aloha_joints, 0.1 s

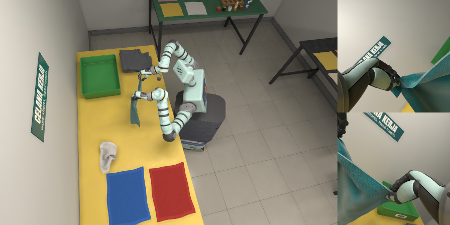R joints 161 33 -85 83 -127 94 -116, 525 137 358, 37 22 -90, 93 -1 38, 0, tips 13 30 105, 18 42 105, 3 42 107. L joints 103 96 -20 112 108 -110 79, 526 333 395, 55 5 -83, -83 -6 -55, 0, tips 12 -34 104, 18 -46 105, 3 -44 107. Torso joints 84. Base. Camera 292 1048 1532, -1 -50 -87, -99 -14 9
[1.805, 1.669, -0.350, 1.948, 1.887, -1.913, 1.378, 0.00, 0.012, -0.034, 0.104, 0.018, -0.046, 0.105, 0.003, -0.044, 0.107, 2.810, 0.574, -1.481, 1.454, -2.212, 1.644, -2.022, 0.00, 0.013, 0.030, 0.105, 0.018, 0.042, 0.105, 0.003, 0.042, 0.107, 0.084, 0.000, 0.000, 0.000]

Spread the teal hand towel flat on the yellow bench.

[1.821, 1.663, -0.369, 1.951, 1.893, -1.942, 1.407, 0.00, 0.019, -0.073, 0.076, 0.016, -0.020, 0.089, 0.005, -0.026, 0.095, 2.852, 0.533, -1.489, 1.353, -2.241, 1.733, -2.180, 0.00, 0.019, 0.072, 0.076, 0.013, 0.011, 0.085, 0.005, 0.024, 0.095, 0.083, 0.000, 0.000, 0.000]
